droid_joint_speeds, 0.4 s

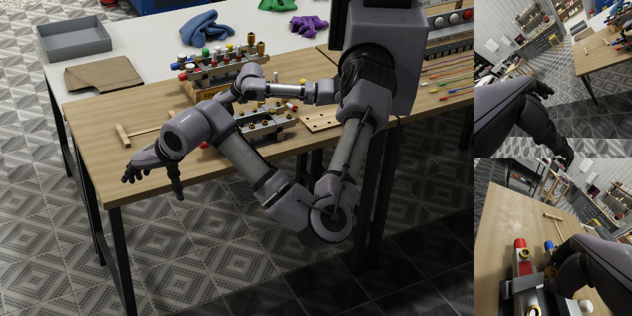R joints -7 15 100 6 -57 16, 449 -371 95, 0 1 -100, 98 -19 0, 22, tips 14 29 124, 22 65 125, 5 66 125, -12 43 56, -28 40 51. L joints 23 63 119 80 -86 -3, 480 400 458, 0 0 -100, -82 57 0, 96, tips 15 12 123, 26 -105 124, 5 -106 125, -16 -106 122, -40 -102 103. Torso joints 703. Base. Camera 202 1416 1335, 8 -79 -61, -99 -10 -1

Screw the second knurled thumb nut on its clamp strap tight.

[0.30, -0.47, -0.41, -1.33, -0.63, 1.86, 0.93, 0.000, 0.000, 0.000, 0.000, 0.000, 0.000, 0.000, 0.000, 0.000, 0.000, 0.000, 0.000, 0.000, 0.000, 0.000, -0.01, 0.01, 0.01, 0.00, 0.01, 0.00, 0.00, 0.000, 0.000, 0.000, 0.000, 0.000, 0.000, 0.000, 0.000, 0.000, 0.000, 0.000, 0.000, 0.000, 0.000, 0.000, 0.000, 0.000, 0.000, 0.000]
